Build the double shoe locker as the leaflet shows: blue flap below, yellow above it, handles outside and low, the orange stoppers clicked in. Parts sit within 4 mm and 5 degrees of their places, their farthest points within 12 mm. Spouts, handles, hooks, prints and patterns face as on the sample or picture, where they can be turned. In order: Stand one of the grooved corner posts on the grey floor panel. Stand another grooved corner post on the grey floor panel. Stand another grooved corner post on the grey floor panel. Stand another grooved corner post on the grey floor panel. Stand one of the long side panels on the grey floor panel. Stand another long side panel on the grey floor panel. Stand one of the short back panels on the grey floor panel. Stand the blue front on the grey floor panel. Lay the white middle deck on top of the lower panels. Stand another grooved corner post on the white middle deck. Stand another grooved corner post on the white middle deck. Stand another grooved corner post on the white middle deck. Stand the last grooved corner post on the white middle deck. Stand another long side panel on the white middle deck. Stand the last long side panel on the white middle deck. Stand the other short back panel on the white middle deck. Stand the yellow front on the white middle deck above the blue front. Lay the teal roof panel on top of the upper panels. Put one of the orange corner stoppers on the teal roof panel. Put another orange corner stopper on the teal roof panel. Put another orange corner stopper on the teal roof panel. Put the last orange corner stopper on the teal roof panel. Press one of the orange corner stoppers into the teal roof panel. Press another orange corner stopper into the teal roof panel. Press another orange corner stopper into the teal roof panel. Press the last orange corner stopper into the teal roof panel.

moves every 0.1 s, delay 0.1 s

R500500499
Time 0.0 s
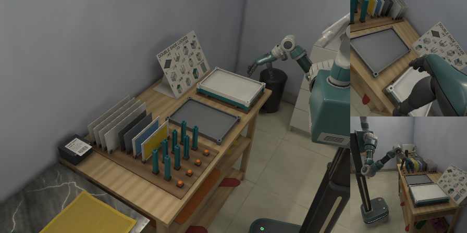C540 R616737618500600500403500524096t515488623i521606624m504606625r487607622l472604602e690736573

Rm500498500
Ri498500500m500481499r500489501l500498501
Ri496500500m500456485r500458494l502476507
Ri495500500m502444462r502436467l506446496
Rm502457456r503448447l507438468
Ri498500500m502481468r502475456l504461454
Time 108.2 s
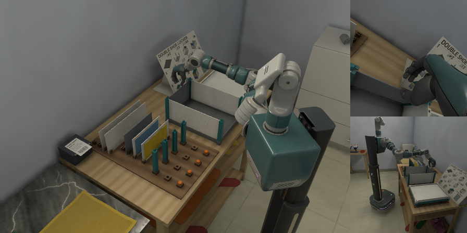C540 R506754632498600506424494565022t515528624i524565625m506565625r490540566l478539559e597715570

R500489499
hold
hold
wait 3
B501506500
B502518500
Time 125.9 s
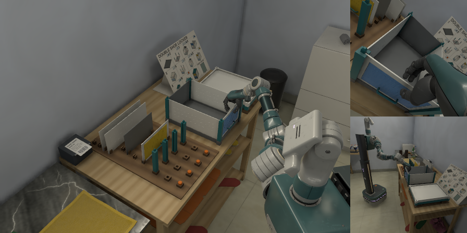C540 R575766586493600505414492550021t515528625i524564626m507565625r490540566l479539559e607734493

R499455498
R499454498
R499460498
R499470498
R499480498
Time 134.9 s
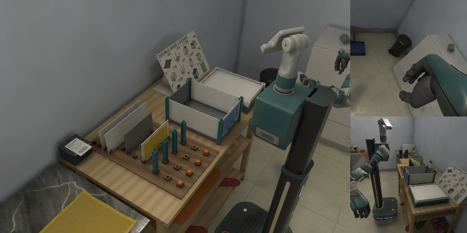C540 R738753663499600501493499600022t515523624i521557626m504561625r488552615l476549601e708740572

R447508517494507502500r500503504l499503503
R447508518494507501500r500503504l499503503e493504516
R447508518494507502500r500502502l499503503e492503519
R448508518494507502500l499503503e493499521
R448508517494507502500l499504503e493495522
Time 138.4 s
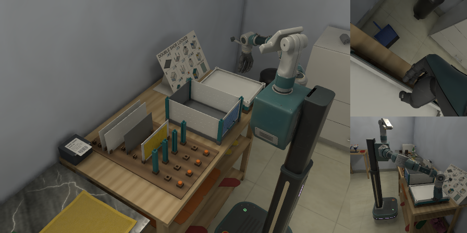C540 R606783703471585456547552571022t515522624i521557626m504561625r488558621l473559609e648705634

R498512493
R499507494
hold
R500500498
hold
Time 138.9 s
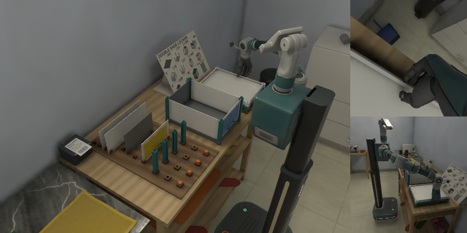C540 R605789700471585457547552571022t515522624i521557626m504561625r488558621l473559609e649707634

hold
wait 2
R501498497
R502498497
hold
hold
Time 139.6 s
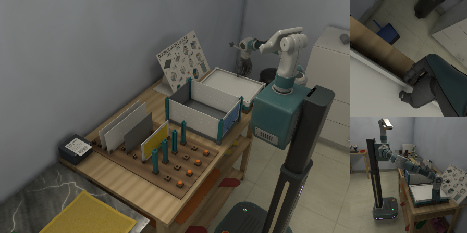C540 R605789700471585457547552571022t515522624i521557626m504561625r488558621l473559609e649707634

hold
Rt500512500
Rt502525496
Rt502526496
Rt503527493
Rt504529489i500497499
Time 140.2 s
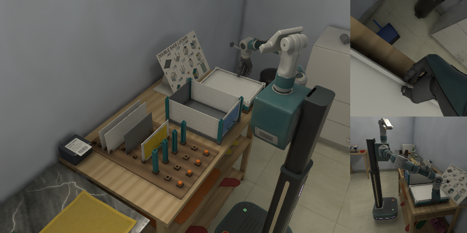C540 R605789700471585457547552571009t515536624i521559626m504561625r488558621l473559609e649707634

Rt504530487i500492498m500499500r499500500
Ri500490497m500496499r499498500
Rm500494499r499496500
Rt504527487m500491498r500495499
Ri499490497m501490497r501493498
hold
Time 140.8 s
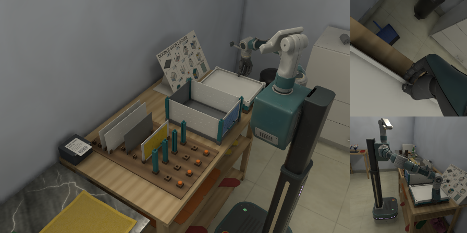C540 R605788700471586457547551572007t516540624i522561627m504562626r487559622l473559609e649707634

Rt505528487m500498499r501499499
R500500497500501500500t504528487m500497498r501499498
R500494496503501498500m499496497r502498498
R499486494506501496500m499493496r502496498
R497475492509500494500i499488496m500490495r501494498e513484496
R495467489512500493500t503525488m501487495r500491498
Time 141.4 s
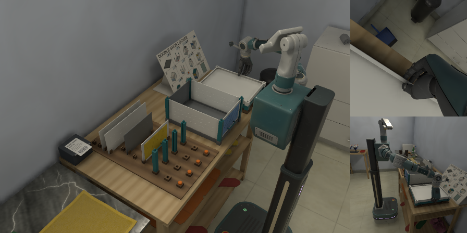C540 R605785700475589463550545574007t516542624i522563627m503564625r489561621l473559609e652705633

R493463488513500492500
R493464487513501491500
R491465486513501491500t503526488m501497501r499499500
R490467485513501491500m502496501r498501500
R489468483513500491500t501526487r498503500
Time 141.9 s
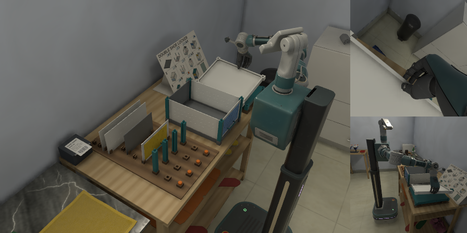C540 R602768695490598486555517582007t518541624i522563627m504562626r488558622l473559609e659698631

R489469481513500491500t500525488m501493498
R488469479513500491500t499525488m500491496
R487469479513500491500t499525488m500489495r501500500
R486467478513500491500
R485465477513500492500
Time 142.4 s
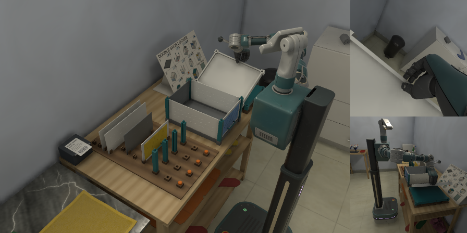C540 R596753687506599511555488582007t517542624i522564627m505563627r487560621l473559609e658694631

R486461477512500492500
R487458479510500493500
R492455486506500496500e492485499
R497452493e499481496
R500451496e502482495
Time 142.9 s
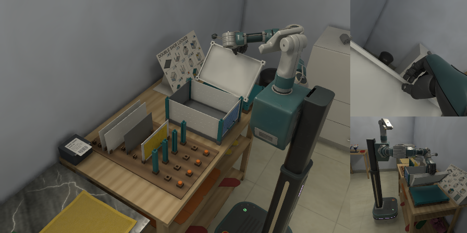C540 R591732679518594528553467578008t516540625i522562626m505563627r487560621l473559609e651687631

R498451494e500483495
R492454488e494483496
R486458481e489475494
R480468471e484466490
R476478464499500501500e480463487
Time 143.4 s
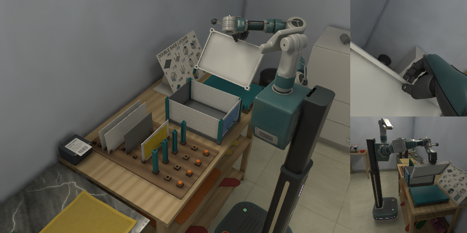C540 R587710673518594528553467578008t515540625i522562626m505563627r487560622l473559609e649677629

R474487460e476466487
R473492460e473470487
R472495460e471474486
R472495460498500501500e470477485
R472495460e470479485
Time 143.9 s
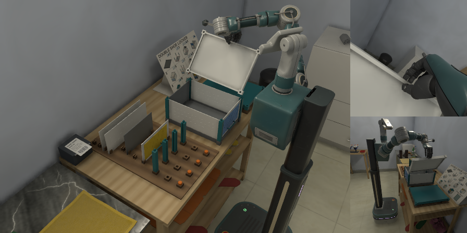C540 R573706654517595528553467578008t515540625i522562626m505563627r487560622l473559609e636659622

R473494459e469480484
R472495459e468482483
R472495460e468484481
R472495460498501501500e468485479
R472495460e469481470
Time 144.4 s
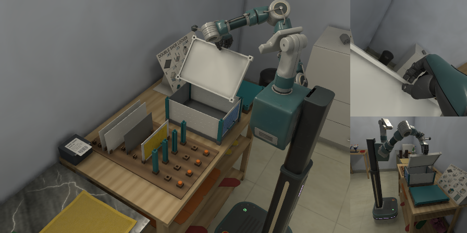C540 R559704634517595527553468579008t515540625i522562626m505563627r487560622l473559609e619649613

R472494459e469480467
R473494459e470483465
R475497463e473487469
R479500469499500501500e477494476
R487505481e485500490
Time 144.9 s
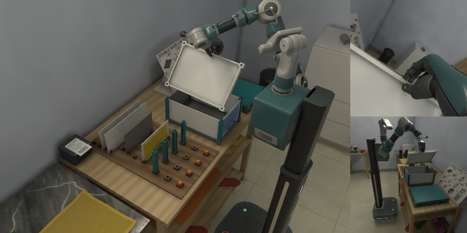C540 R545703614517595526554469578008t515540625i522562626m505563627r487560622l473559609e603640596

R495510492e492504500
R500508498e498503503
Re500502502
R501498498499500501500
hold
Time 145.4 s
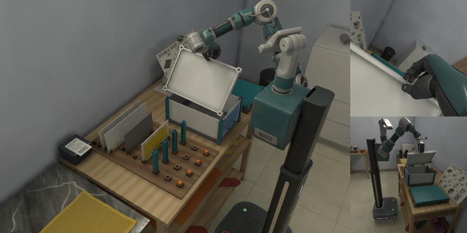C540 R543707611517595525554470579008t515540625i522562626m505564627r487560622l473559609e598640593

R500498498
R499502497497500500500
R498506496495500500500
R498508495494500499500
R498508495494500499500
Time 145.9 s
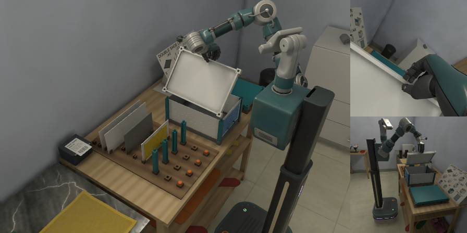C540 R543709610517596521554473580008t515540625i522562626m505563627r487560622l473559609e598641594

R498506495494500499500
R498505496495500499500
hold
hold
hold
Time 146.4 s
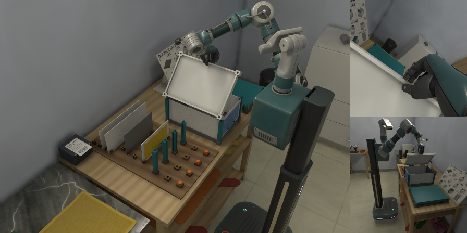C540 R542712609520597514553477582008t515540625i522562626m505564627r487560622l473559609e596644596

R501502498500499501500
R501505499500498501500
R501504499
hold
R500498498500500500500
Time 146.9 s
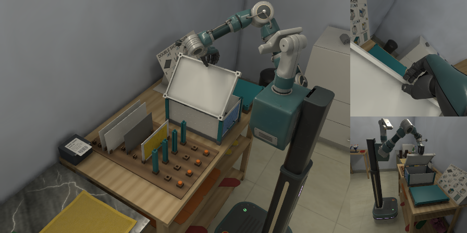C540 R542714609519597515552477582008t515540625i522562626m505564627r487560622l473559609e597644597

R500498498
R500499498
R501502499499501501500
R501504499
R502505501498501502500
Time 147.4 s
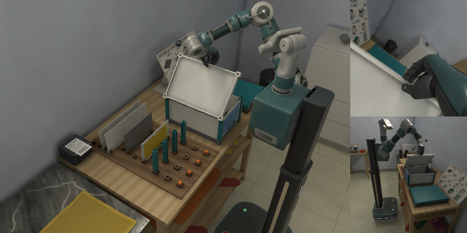C540 R542715609519597515553477582008t515540625i522562626m505564627r487560622l473559609e596644597

R503505503496500503500
R507508508494500504500
R510511512491500506500e518505518
R512514515490500507500
R512516516489500508500
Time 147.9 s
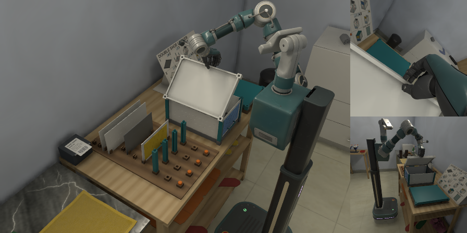C540 R545720614513599506554488583008t515540625i522562626m505564627r487560622l473559609e601646602

R512518516489500508500
R512519515488500507500
R511520513488500507500
R510521513489500508500e525524526
R509521512489500508500e526529527
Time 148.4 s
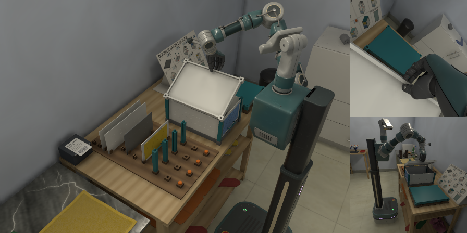C540 R550730622501599487554511583008t515540625i522562626m505564627r487560622l473559609e614653614

R509521511489500507500e526534527
R508520509489500507500e524534524
R507519508490500507500e521528518
R506514506492501505500e516519511
R504509503495500504500
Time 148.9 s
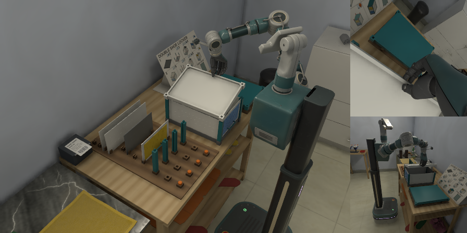C540 R554741627489594469551532580008t515540625i522562626m505564627r487560622l473559609e627667626

R502504501
R501501499499500501500
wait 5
R500499498
hold
hold
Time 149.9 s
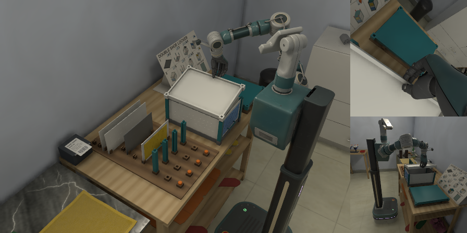C540 R554743628487593467551535579008t515540625i522562626m505564627r487560622l473559609e630670628

R500502499498500501500
R501505501497500502500e505512505
R502507502496501502500e507516507
R503507503496501502500e508517507
R503506502496501502500
R502506502496500502500
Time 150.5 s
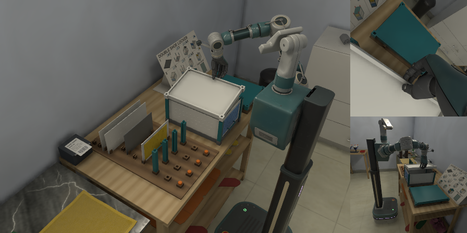C540 R555746629485592463551540577008t515540625i522562626m505564627r487560622l473559609e632675630

R502506502496500502500
R502505502497500502500
R502503500
hold
R500499498
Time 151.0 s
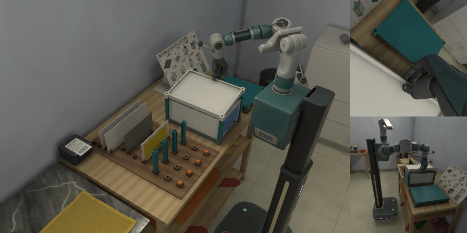C540 R556749630482589458550545574008t515540625i522562626m505564627r487560622l473559609e634678631

hold
hold
R501506500497500502500
R502514502495500504500
R503517502494500504500
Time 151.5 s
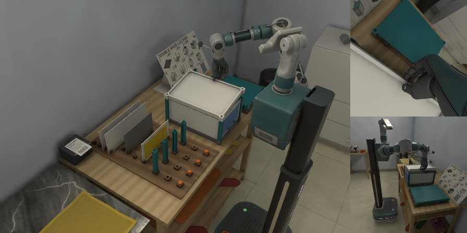C540 R556750630482589458549545574008t515540625i522562626m505564627r487560622l473559609e634679631

R502515501494500504500
R501511500495500503500
R501509500496500503500
R501507500
R501506499498500502500
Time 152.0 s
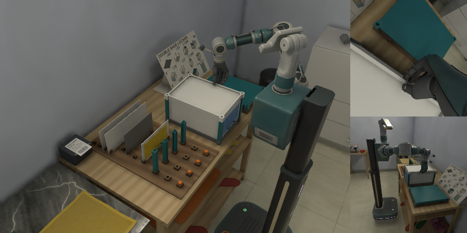C540 R556758631477584450547554570008t515540625i522562626m505564627r487560622l473559609e638685633

R500503499
hold
hold
Rt502489500i500502500m500502500r500504500
Rt505483499i500504500m500504500
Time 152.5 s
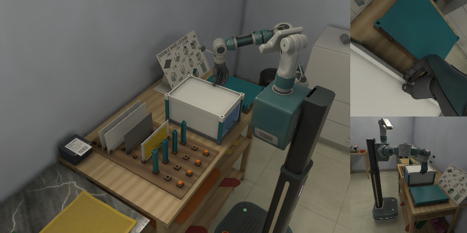C540 R557759631476583449546556569008t515540625i522562626m505563626r487560622l473559609e638686633

Rt508484499i500505500m500505500
R500500498t503480499m500503501
Rt497493500i500500501m500499500
Rt494499501i500499500
Rm500499499
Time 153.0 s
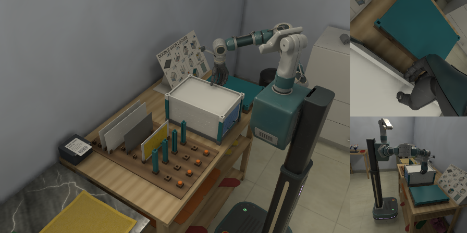C540 R556759631476582449546556569033t519519624i522567627m505567627r487564622l473559609e638686633

Ri500499499
hold
hold
Rt500501500
hold
R500500499
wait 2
Rm499500500
hold
R501498499
R501493500
R502487500
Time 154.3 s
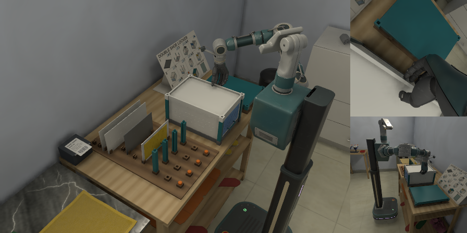C540 R557760632476582449546556569028t516523625i522566626m504566626r487564622l473559609e638686633

R502483500e503493498
R502482500
R501484501
R501489500
hold
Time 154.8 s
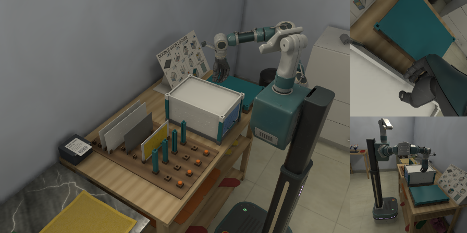C540 R557752633476582449546556569028t516523625i522566626m504566626r487564622l473559609e640683632

R500498499
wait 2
Ri499501500m500500499
Rt499496501i499506501m500496497r500499500
Rt499486502i498519502m501484485r501489492l501496498
Rt499474500i496531500m502477467r503476473l506483486
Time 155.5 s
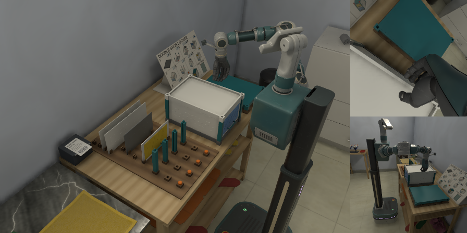C540 R557751633476582449546556569031t515521625i521569627m504564624r487563621l473559609e640683632

Rt500471498i495532497m502482456r503478457l508478468
Rt501478497i496522496m501493468r502489458l505485458
Rm501499485
Rm500500495r500501487l499501484
Rm500501496r500500495
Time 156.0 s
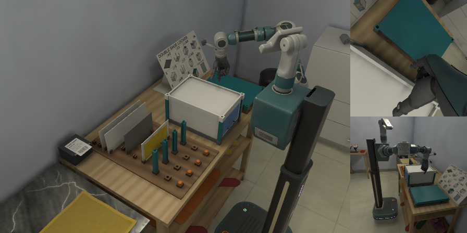C540 R557751633476582449546556569070t515489623i516604624m506542578r490540571l479538565e640683632

R500498497t500502501i500497501r500500496l500501496
R498492494501498500500t499508501i499492501
R494486489502496500500t499513501i499488501r500500499
R487488479504491501500t500513501i500490500
R481494470506487502500
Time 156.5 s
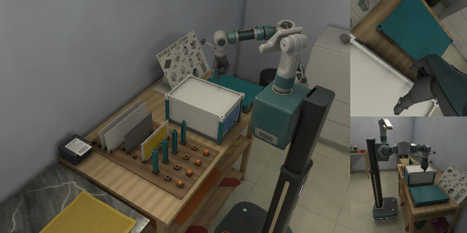C540 R556747630478583449543555571057t515496624i515593627m506544575r490540566l479539560e639682632

R476499464507483503500i500494499e478489497
R475500463508482503500t500502498i500490500
R475500462508482503500t500507499i500489500
R476500462508483503500t500510500i500489500
R476501462507483502500t500511500i500495500
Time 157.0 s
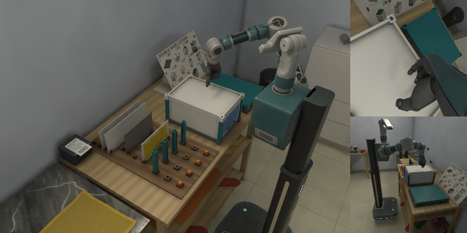C540 R544747612488589455517546587039t515507624i515580626m506544575r490540566l479539560e628676630

R476500461507482503500t500511500i500495500e468490491
R476500461507482503500t500503500i500494499
R476500461508483503500t501515497i502480495m500500497r500500498l500501498
R476500462508483503500t500501500i500499500m501500500r499500500l500501500
R475501462508482503500t500508499i500495500m501500500l500500499e465493484
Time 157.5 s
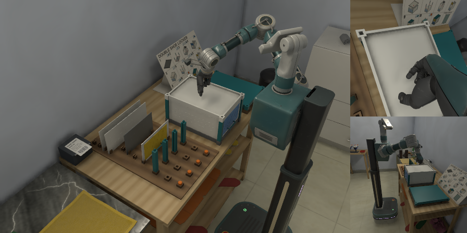C540 R532748593497594465487534593016t516523624i516564623m506543573r490540565l479539559e611672625

R476501461507482503500t499496501i499510502m500500502r500500501l500500501e466493482
R476500461507483503500e466494480
R476500461507483503500e467496479
R476500462508482503500e467497477
R476501462508482502500e468498476
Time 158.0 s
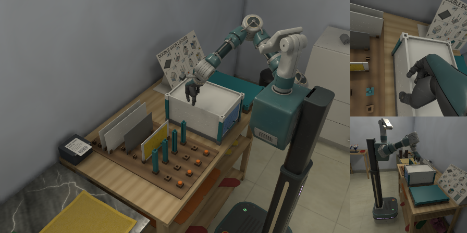C540 R520749574501597477456521587023t515521624i515573625m506543575r490540566l478539560e593668616

R476501461507483502500e470499475
R476501461507483503500e472499474
R477500461508482503500e473500473
R477500462508483503500e475500473
R478502463507484503500
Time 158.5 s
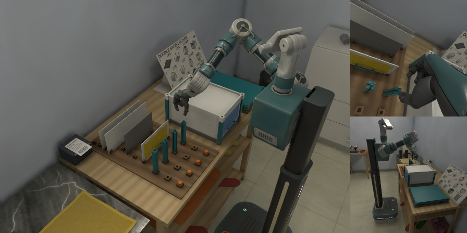C540 R508749555502600492430508571023t515520624i515573625m506543575r490540566l478540560e577667602

R481507468506486503500e478516484
R485513475505488502500e480528494
R491516486503493501500e486530501
R497514493e492522503
R501508498
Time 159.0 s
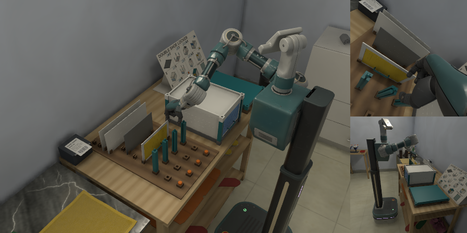C540 R500755543500600500417500556023t515520624i515573625m506543575r490540566l478540560e566676594

hold
hold
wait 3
R500500500
hold
R500500500
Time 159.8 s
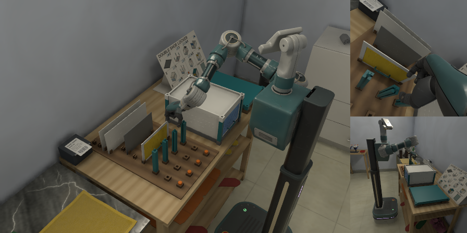C540 R500756543500600500417500556023t515520624i515573625m506543575r490540566l478540560e565678595

hold
hold
hold
R502508498500499500500e498513504
R504517496e496526507
R505524495499499499500e495534508
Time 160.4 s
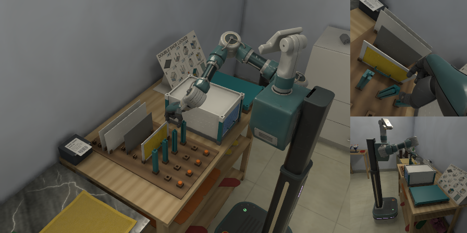C540 R500758543500600500417500556023t515520624i515573625m506543575r490540566l478540560e565680595

R504524494e495534506
R503521496e496529504
R502515497e498522503
R501508499
hold
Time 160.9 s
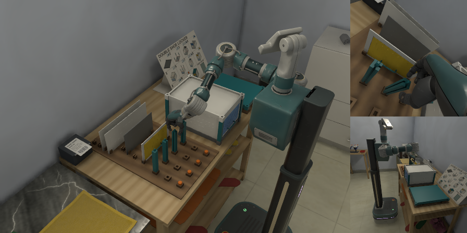C540 R502768542500600499417501555023t515520624i515573625m506543575r490540566l478540560e563695598

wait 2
Rt500506500i500496500
hold
Ri500496500
Rt500505500i499496500
Rt500504500i499496500
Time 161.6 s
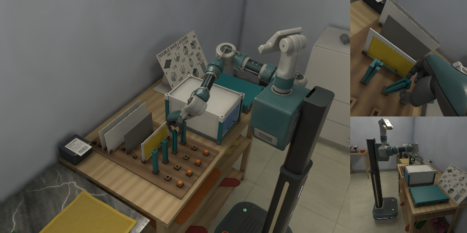C540 R502768542500600499417501555016t515526624i516570625m506543575r490540566l478540560e563696598

Rt500504500i500496500
Rt500504500i500495500
Rt500504500i501495500
Rt500504500i500495500
Rt500501499i500498499
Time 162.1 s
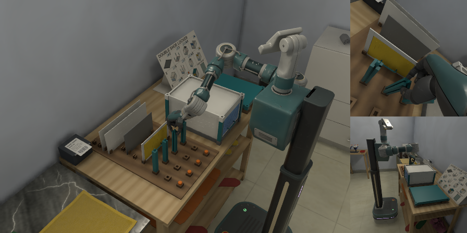C540 R502768542500600499417501555008t515531624i515564626m506543574r490540566l478540560e563696598

Rt501507498i501493498m500500498r500500499l501500499
Rt501512496i502488496m500500497r500500497l501500497
R500495499t501514496i502487496e501502502
R500487499t501514496i502487496m500500497r500500497e502506504
R501477499m500500497r500500497l500500498e503504505
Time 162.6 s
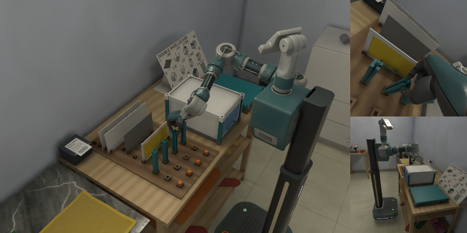C540 R502768542500600499417501555006t515532624i516562625m506544572r490540564l479540557e563696598

R501469499m500500497l500500498e504492504
R500458499m500500497r500500497l500500498
R500449499m500500497r500500497l501501498
R501445501
R502444505m500500497r500501498l500501498e511471504
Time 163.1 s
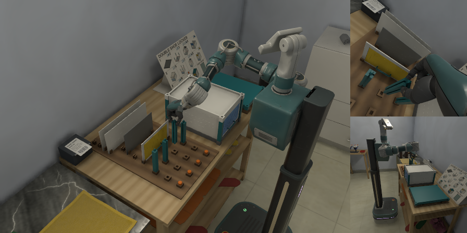C540 R501750542500600499417501555006t515533624i516562625m507544568r490540560l479540554e565691600

R503447513e515473508
R505451523m500500497r500501498l500500498e520477514
R507460534e525485521
R509469543e530491527
R511480549m500501499r499501499l500501499e533499530
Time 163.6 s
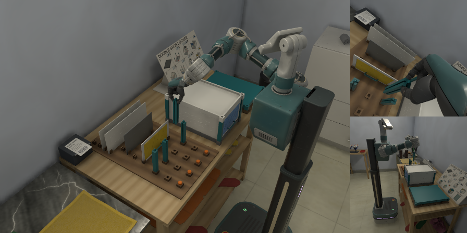C540 R503725551500600499417500555006t515533624i516562625m507544564r491541557l479541552e574678606

R511487552e535503530
R511492553e535506528
R511493553r500502500e536507526
R511494553e535508523
R511494553e534508520
